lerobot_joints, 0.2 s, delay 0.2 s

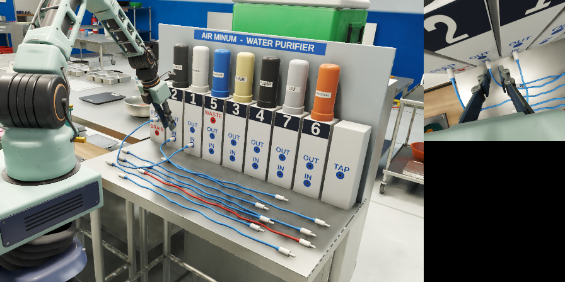R joints -39 44 -20 94 2 22 30, 637 215 125, 43 -3 -90, -7 -100 0, 22. Torso joints 440. Base. Camera -316 -682 563, 76 55 -36, 60 -80 5
{"j1.pos": -38.6, "j2.pos": 44.2, "j3.pos": -19.5, "j4.pos": 93.7, "j5.pos": 2.0, "j6.pos": 21.6, "j7.pos": 29.5, "grip.pos": 16, "t1.pos": 439.9, "forward.pos": 0.0, "left.pos": 0.0, "turn_left.pos": 0.0}

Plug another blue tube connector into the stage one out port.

{"j1.pos": -45.1, "j2.pos": 36.5, "j3.pos": -30.7, "j4.pos": 103.0, "j5.pos": 2.1, "j6.pos": 25.5, "j7.pos": 40.6, "grip.pos": 16, "t1.pos": 439.9, "forward.pos": 0.1, "left.pos": 0.0, "turn_left.pos": 0.0}
